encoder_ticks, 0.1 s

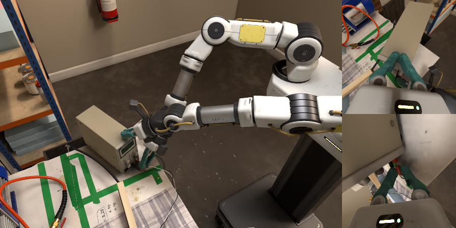R joints 44 81 36 84 -51 -9 76, 601 -241 25, 68 27 -68, -63 -24 -73, 7. L joints -34 88 21 23 -31 14 -13, 634 -282 171, 64 -53 -56, -76 -56 -33, 0. Torso joints 791. Camera 766 251 823, -33 -60 -73, -88 48 0
2543,2975,2453,3002,1464,1945,2918,7,1661,3052,2282,2315,1693,2211,1903,0,791

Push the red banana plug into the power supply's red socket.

2542,2971,2451,3006,1467,1944,2918,0,1655,3088,2306,2260,1698,2237,1869,0,790
